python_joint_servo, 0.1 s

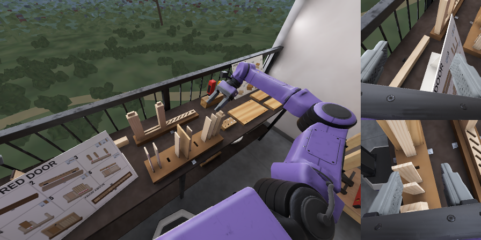R joints 116 73 64 78 107 111 -127, 499 -381 1075, -5 71 -70, 100 8 1, 58. L joints 125 98 74 102 111 80 -82, 490 396 1178, 52 -70 -49, -84 -53 -15, 94. Torso joints 767. Base. Camera 123 -31 1482, 62 -27 -73, -40 -92 0
right.servo_j([2.021, 1.275, 1.108, 1.355, 1.864, 1.934, -2.225])
right.gripper.move(0.058)
left.servo_j([2.186, 1.713, 1.297, 1.785, 1.940, 1.399, -1.427])
left.gripper.move(0.094)
torso.move(0.767)
base.move(0.000, 0.000, 0.000)

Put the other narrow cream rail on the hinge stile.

right.servo_j([2.043, 1.308, 1.057, 1.290, 1.754, 2.102, -2.453])
